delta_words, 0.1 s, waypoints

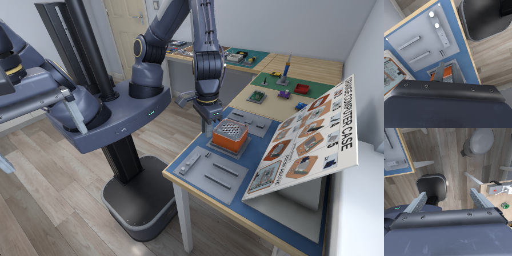R -269 211 229, 0 100 0, -62 0 -78, 110. L 36 386 461, 0 100 0, -41 0 91, 18. Base. Camera 484, -2 62 78, 100 4 0

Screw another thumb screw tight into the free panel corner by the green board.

R right 0 tipaway 0 L left 20 down 7 near 22 ccw 37 B500500500
